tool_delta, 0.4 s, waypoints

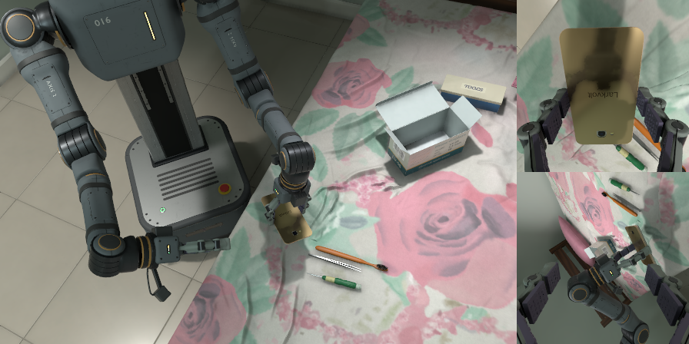R -188 942 475, 84 47 28, -55 77 34, 99. L -48 1120 646, -17 98 -5, 89 18 41, 79. Camera 1204, -9 82 57, 99 11 0

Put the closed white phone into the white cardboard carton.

R504510506501500418500 L445448469516507422495
